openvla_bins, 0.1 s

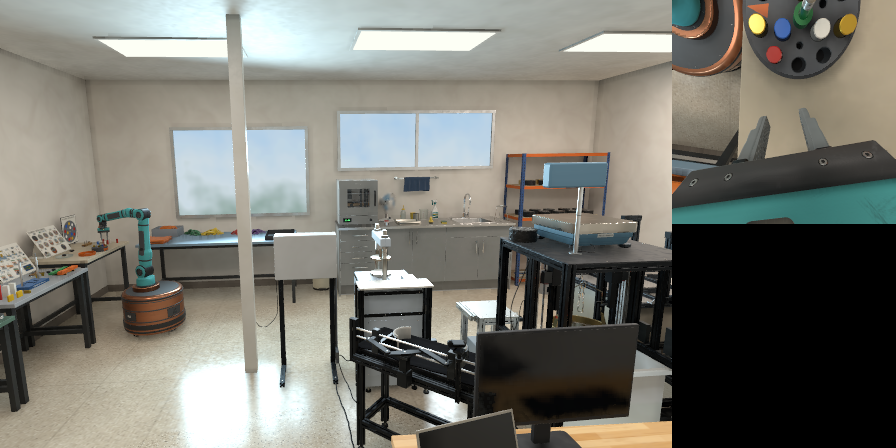R -2476 161 4217, 2 99 15, -87 9 -49, 42. Base. Camera 897, -1 -99 -16

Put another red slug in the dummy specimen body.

120 125 146 128 127 128 97 128 128 128
